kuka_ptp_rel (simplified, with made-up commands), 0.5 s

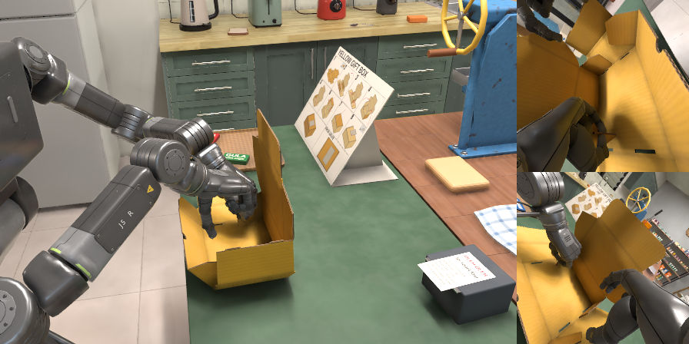R joints 57 33 -53 106 54 -69 12, 501 -54 160, 13 7 -99, 68 72 14, 70, tips 15 4 125, 24 89 125, 6 89 126, -10 40 66, -22 39 60. L joints 35 34 -45 105 34 -66 -5, 500 136 30, 24 19 -95, -67 74 -2, 0, tips 14 -36 107, 19 -49 109, 7 -45 59, -10 -43 54, -22 -42 50. Torso joints 346. Base. Camera 620 -810 688, -7 87 -49, 100 6 -3

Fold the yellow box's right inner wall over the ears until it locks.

R: PTP_REL {A1 -8.75, A2 17.12, A3 7.86, A4 4.94, A5 9.58, A6 11.08, A7 -11.47}
R: GRIP(70.0)
